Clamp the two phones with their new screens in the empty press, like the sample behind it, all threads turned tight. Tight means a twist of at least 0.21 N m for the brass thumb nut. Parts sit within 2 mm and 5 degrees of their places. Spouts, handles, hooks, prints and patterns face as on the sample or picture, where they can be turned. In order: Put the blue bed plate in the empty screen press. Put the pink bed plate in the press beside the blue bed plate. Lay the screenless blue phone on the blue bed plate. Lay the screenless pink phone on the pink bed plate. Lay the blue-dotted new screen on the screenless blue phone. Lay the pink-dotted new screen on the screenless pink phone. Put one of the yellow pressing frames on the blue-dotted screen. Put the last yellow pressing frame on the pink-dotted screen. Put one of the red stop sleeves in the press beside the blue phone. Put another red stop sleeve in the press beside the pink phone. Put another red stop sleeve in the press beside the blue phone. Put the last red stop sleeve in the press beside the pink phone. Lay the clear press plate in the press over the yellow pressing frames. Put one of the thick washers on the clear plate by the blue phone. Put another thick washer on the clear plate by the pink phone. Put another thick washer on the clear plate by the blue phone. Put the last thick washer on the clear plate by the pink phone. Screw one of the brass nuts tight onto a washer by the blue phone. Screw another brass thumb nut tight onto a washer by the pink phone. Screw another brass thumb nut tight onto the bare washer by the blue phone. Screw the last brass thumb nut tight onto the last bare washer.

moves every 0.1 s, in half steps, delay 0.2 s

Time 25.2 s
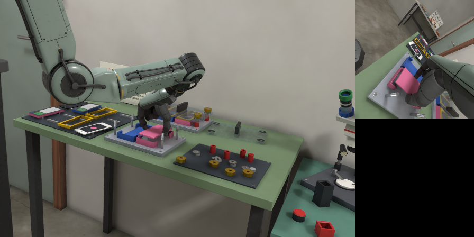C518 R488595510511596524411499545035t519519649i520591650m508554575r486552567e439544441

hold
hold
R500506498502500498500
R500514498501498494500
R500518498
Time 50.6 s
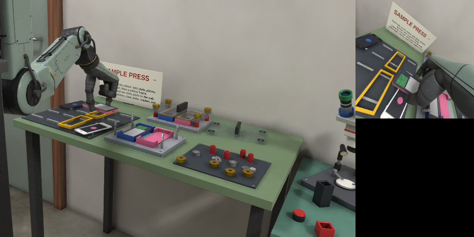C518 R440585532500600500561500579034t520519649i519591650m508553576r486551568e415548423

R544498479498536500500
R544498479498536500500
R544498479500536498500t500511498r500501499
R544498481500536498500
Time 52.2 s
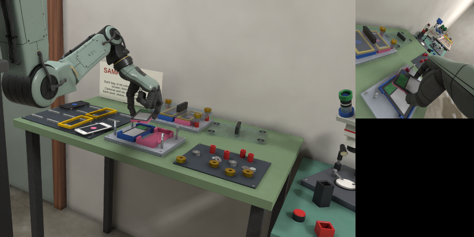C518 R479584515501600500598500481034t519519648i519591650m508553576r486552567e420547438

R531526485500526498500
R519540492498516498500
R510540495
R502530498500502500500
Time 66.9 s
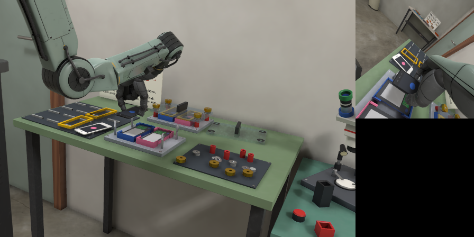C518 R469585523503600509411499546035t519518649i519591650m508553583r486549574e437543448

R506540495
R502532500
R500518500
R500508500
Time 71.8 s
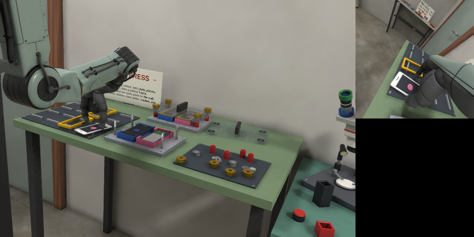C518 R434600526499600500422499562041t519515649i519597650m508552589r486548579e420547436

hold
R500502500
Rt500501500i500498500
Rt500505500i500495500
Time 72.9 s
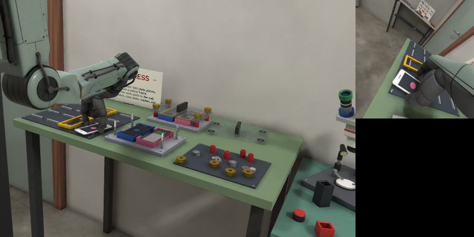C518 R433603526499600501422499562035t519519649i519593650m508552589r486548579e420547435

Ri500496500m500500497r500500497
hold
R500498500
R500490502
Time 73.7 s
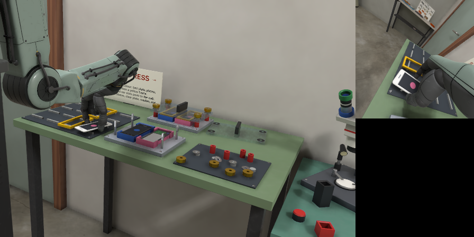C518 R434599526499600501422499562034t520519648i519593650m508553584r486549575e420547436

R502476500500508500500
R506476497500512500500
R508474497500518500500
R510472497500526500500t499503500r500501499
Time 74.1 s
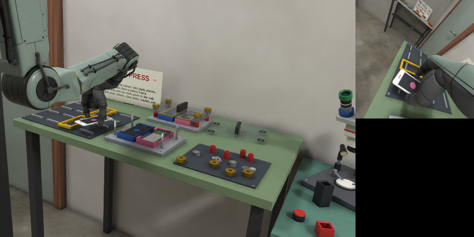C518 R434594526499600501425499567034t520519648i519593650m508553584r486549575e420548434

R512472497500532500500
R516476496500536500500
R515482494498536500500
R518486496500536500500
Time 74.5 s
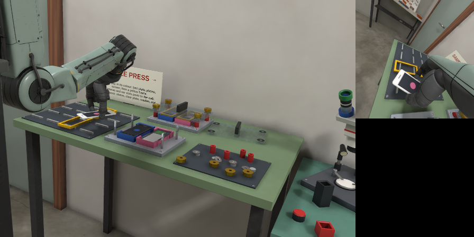C518 R436588526499600501440499580035t519519649i519592650m508553584r486550574e418548431

R519490494500536500500
R521492494500534500500
R521494494500534500500
R521494494500536498500
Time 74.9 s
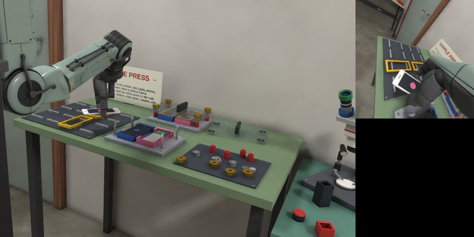C518 R441585524499600501468499595035t519519649i519592650m508553584r486550574e414548425

R521494494500536498500
R523496493500536498500
R523498493500536500500
R523498491500534500500
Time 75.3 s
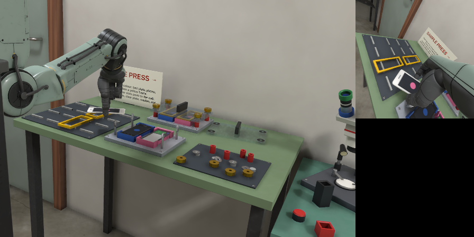C518 R446584523499600501492499600035t519519649i519592650m508553584r486550574e412548421

R525498493500534498500
R523498493500536498500
R523500491500536498500
R525500491500536498500
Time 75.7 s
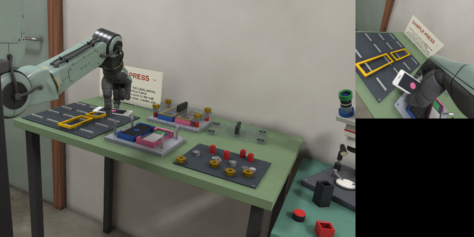C518 R451584522499600501520499598035t519519649i519592650m508553584r486550574e411548418

R525498493500534500500
R525500493500534500500
R525500493500536498500
R523500493498536498500
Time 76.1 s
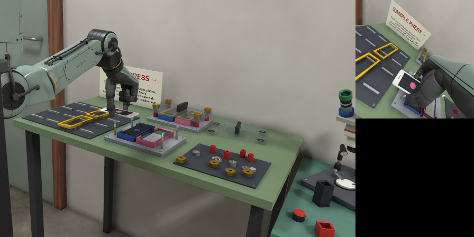C518 R457584520499600501546500589035t519519649i519592650m508553584r486550574e410547416

R523500493498536500500
R525500493500536500500
R525500491500534498500
R525500491500534498500
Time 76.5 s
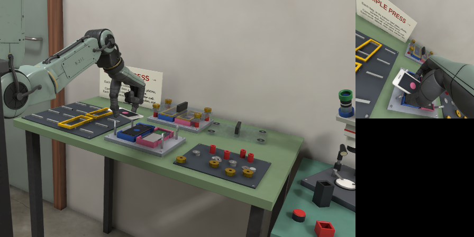C518 R463584518500600501572500570035t519519649i519592650m508553584r486550574e411548417

R525500493500536498500
R525498493498536498500
R525498493498534500500t501504500
R525500493500534500500
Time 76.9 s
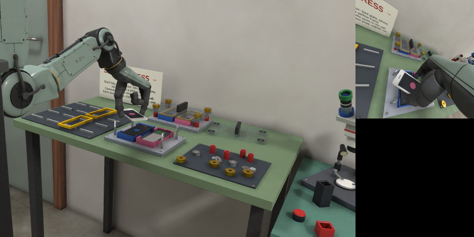C518 R469584517501600501586499551035t519519649i519592650m508553584r486550574e412548419

R525500493500536498500
R523500491498536498500
R523500493498536500500
R525500493500536500500
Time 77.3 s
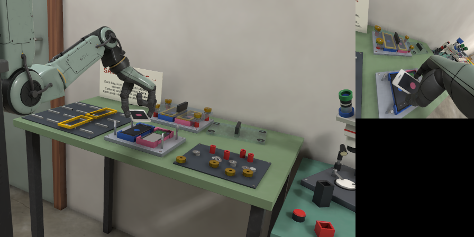C518 R474584515501600500597499525034t520519649i519592650m508553584r486550574e415548424

R525500493500534500500
R525500491500534500500
R525498493500536498500
R525500493498536498500
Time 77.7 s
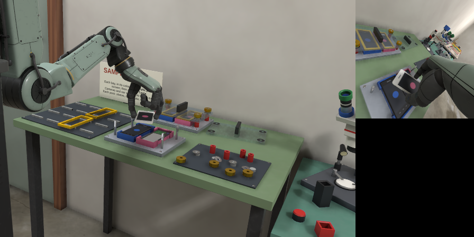C518 R480584513501600501600500498034t520519649i519592650m508553584r486550574e417548431

R525500493498536500500
R525506493500534500500
R523516493500534500500
R517532494498526500500
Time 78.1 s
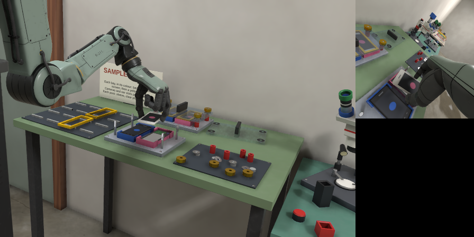C518 R486584512501600500595499470034t520519649i519592650m508553584r486550574e421547439

R512542497500516498500
R506540497
R500532498500502500500
R498520498
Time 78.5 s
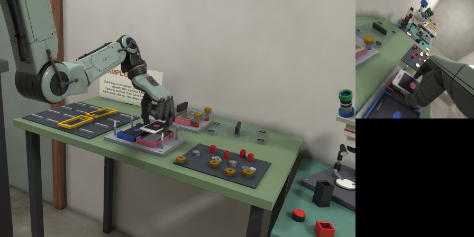C518 R489592511502600500589499454034t520519649i519592650m508553584r486550574e423546444

R500508500
hold
hold
hold
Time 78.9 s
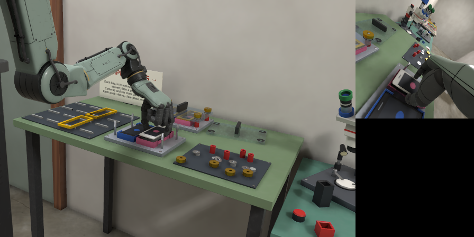C518 R489595511501600500589499454034t520519649i519592650m508553584r486550574e423546443

hold
hold
R498508500500498498500
R498514500
R498516500
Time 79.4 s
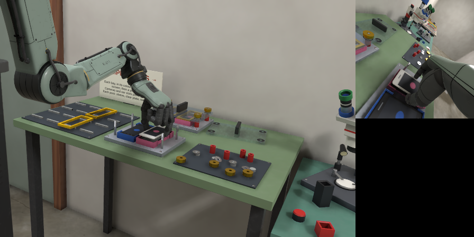C518 R489595511501600500589499454034t520519649i519592650m508553584r486550574e423546443

R500514500
R500510500
hold
hold
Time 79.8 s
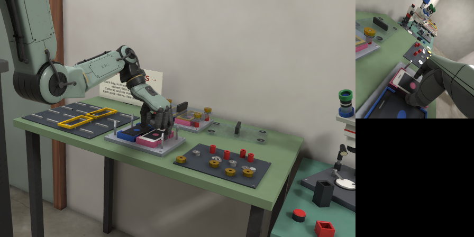C518 R489599511502600500589498455034t520519649i519593650m508553584r486550574e423546443

Rt500502500i501497500
Rt500501500i500499500
Rt500499500i500501500
hold
Rt500498500i500501500
R500496500
R500490500
R504484498t500498500
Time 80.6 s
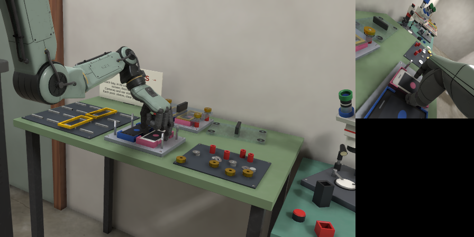C518 R489599511502600500589498455035t520519649i519594650m508553584r486550574e423546443

R506478497
R502470500500498500500t500499500
R496462500500494500500
R487464505500482500500t500501500m500500502r500499502
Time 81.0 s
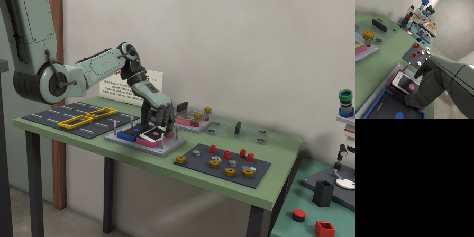C518 R490595510502600500589498455037t520517649i519594650m508553584r486550574e423546443

R477470509500470500500t500499500i500502500m500500504r500499504
R471480511500464500500t500498500i501503500m500500504r500499504
R469488511500464500500m500500503r500500503
R471492511500464500500i500501500m500500502r500500502
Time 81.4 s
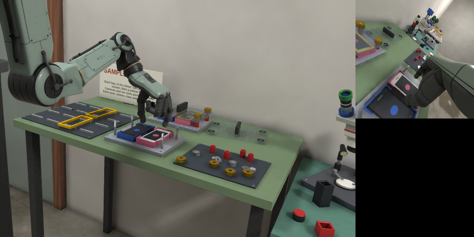C518 R486587512502600500596498471038t520517649i519595650m508552587r486549577e421547440

R471496511500464500500
R471496511500464500500
R471494511502464500500
R471496509502466500500
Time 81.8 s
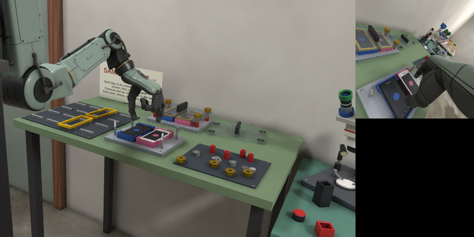C518 R478586515503600500600497502040t520515649i519597650m508552589r486549579e417548431

R469496509500466500500
R471496511500464500500
R471498511502464500500
R471496511502464500500
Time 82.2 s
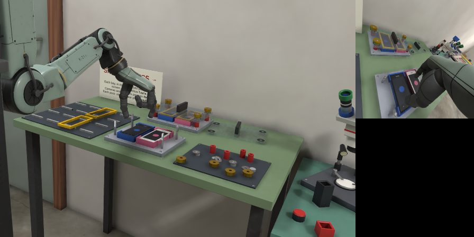C518 R472585517503600501597497526040t520515649i519597650m508552589r486549579e415548426

R471496509500464500500
R471498511500464500500
R471500511502464500500
R471500511502466500500
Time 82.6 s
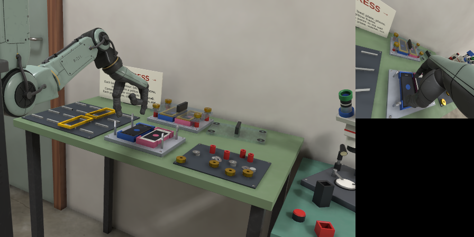C518 R466584519503600502585496552040t520515649i519597650m508552589r486549579e413548420

R471500509500466500500
R469500509500464500500
R471498511500464500500
R471500511500464500500
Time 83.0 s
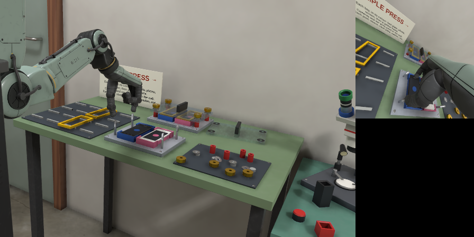C518 R458584522503600503565496576040t520515649i519597650m508552589r486549579e411547415

R471502511502464500500
R471502511502464500500
R471502511500464500500
R469504511500466500500
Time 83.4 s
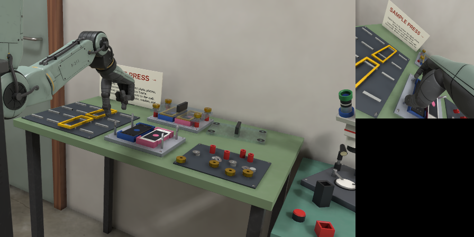C518 R452584524503600504545495589040t520515649i519597650m508552589r486549579e411547415

R471504511500466500500
R471504511500464500500
R471504511500464500500
R471504511500464498500
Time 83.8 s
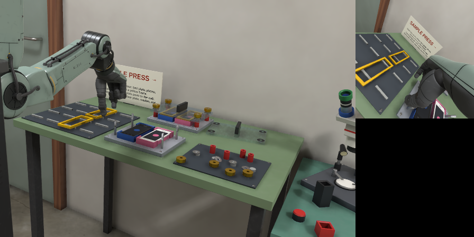C518 R446585526503600504519495598040t520515649i519597650m508552589r486549579e411547415

R471504511500464498500
R471506509500464500500
R473506511500466500500
R473506511500466500500
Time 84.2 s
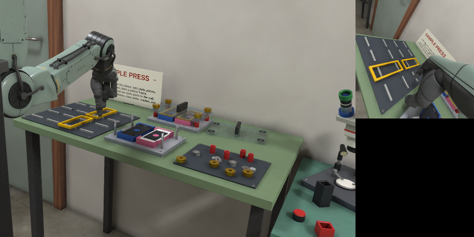C518 R439586529504600505490495599040t520515649i519597650m508552589r486549579e412548418

R471508511500464500500
R471508511500464498500
R471508511500464498500
R471508509500464500500
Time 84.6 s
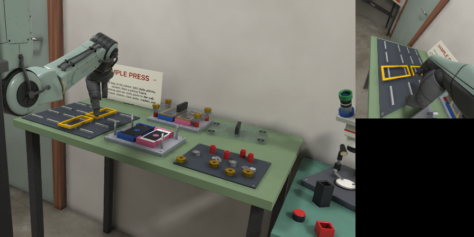C518 R432588532504600506460496592040t520515649i519597650m508552589r486549579e414548424

R471506511500464500500
R471508511500466498500
R471508511500466498500
R471508511500464498500
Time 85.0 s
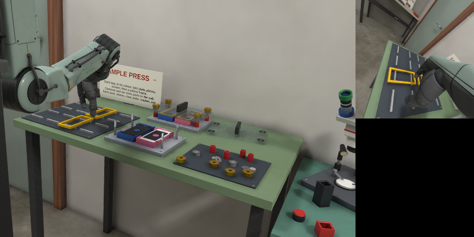C518 R425589534504600507436497577040t520515649i519597650m508552589r486549579e417548430

R471508511500464498500
R473508511500464498500
R473508511500466498500
R479510508500474498500
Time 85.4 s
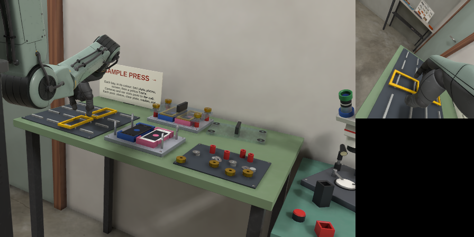C518 R419591536504600508420498559040t520515649i519597650m508552589r486549579e418548436

R485512506498480500500
R490508503500488500500
R496504500500496500500
hold
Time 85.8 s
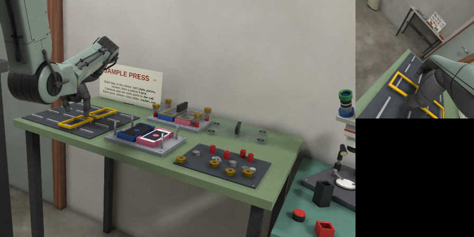C518 R415594538503600508409500542040t520515649i519597650m508552589r486549579e420547443

R500500500
R500500500500500500500
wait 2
R500512500
R500524500
